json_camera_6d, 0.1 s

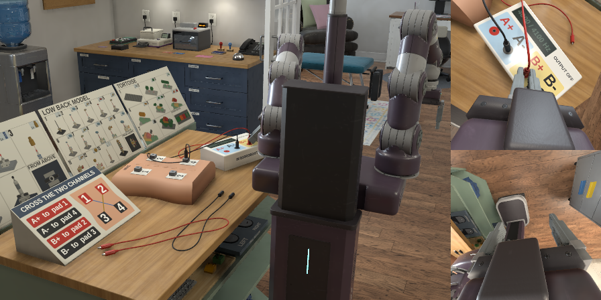R 668 -92 1813, 0 94 35, 92 14 -37, 94. L 109 -46 2143, -68 67 29, 4 -36 93, 12. Base. Camera 1600, 0 -94 -35
{"right": {"position": [0.668, -0.092, 1.813], "rotation": [0.400, -0.319, 0.859, 0.916, 0.143, -0.374], "gripper": 0.094}, "left": {"position": [0.109, -0.046, 2.143], "rotation": [-0.729, -0.649, -0.217, 0.044, -0.362, 0.931], "gripper": 0.012}, "base": [0.000, 0.000, 0.000]}

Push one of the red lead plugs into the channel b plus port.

{"right": {"position": [0.667, -0.093, 1.814], "rotation": [0.400, -0.319, 0.859, 0.916, 0.142, -0.375], "gripper": 0.094}, "left": {"position": [0.108, -0.044, 2.142], "rotation": [-0.746, -0.634, -0.206, 0.043, -0.354, 0.934], "gripper": 0.000}, "base": [0.000, 0.000, 0.000]}
